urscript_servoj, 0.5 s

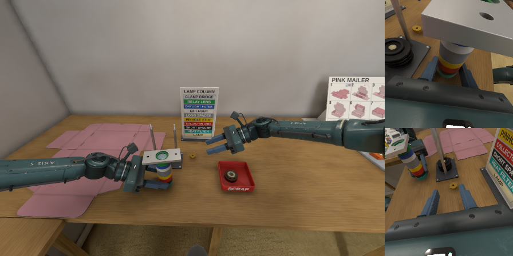R joints 95 34 -119 76 -3 47 -100, 545 -52 73, 0 89 -45, 100 0 0, 46. L joints 88 61 -117 111 -22 24 -92, 426 109 28, 16 -87 -47, -98 -18 0, 47. Torso joints 352. Base. Camera 119 3 448, 83 2 -56, 3 -100 0
servoj([1.6510, 0.6015, -2.0827, 1.3178, -0.0531, 0.8220, -1.7475]) # right
rq_move(148) # right
servoj([1.5294, 1.0645, -2.0338, 1.9333, -0.3849, 0.4161, -1.6130]) # left
rq_move(146) # left
set_torso([0.352])
set_base([0.000, 0.000, 0.0000])

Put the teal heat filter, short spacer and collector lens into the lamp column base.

servoj([1.5935, 0.4973, -2.0491, 1.2376, -0.0556, 0.7859, -1.7370]) # right
servoj([1.8109, 1.0667, -2.0627, 1.9066, -0.3808, 0.6225, -1.4295]) # left
rq_move(171) # left
set_torso([0.353])
set_base([0.000, 0.000, -0.0001])
